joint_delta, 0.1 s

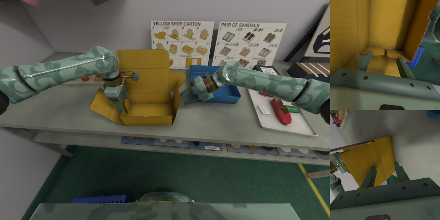R joints 87 43 -90 91 138 -59 45, 525 -87 102, -3 74 -67, 2 -67 -74, 50. L joints 92 40 -87 96 118 -106 -3, 519 195 93, 0 -1 -100, -100 4 0, 69. Torso joints 286. Base. Head 0 52. Camera 161 -1 494, 62 0 -79, 0 -100 0

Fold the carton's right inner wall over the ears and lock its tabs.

R506461490496473529527501 L491498499494494506493501 E501500
